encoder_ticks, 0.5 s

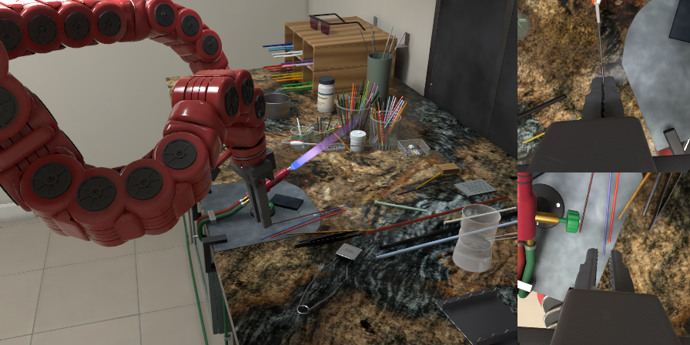R joints 21 7 31 31 71 -38 37, 480 -365 48, 15 -9 -98, -45 -90 1, 13. L joints -59 30 21 -2 17 -21 -52, 685 -209 90, 23 -34 -91, -90 -43 -7, 1. Torso joints 790. Camera -214 -796 597, 74 47 -48, 52 -85 -3
2290,2127,2401,2401,2855,1611,2473,13,1375,2384,2283,2029,2242,1807,1453,1,790

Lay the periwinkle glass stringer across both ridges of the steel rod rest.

2173,2135,2394,2344,2804,1598,2379,13,1373,2385,2284,2028,2242,1808,1452,0,790
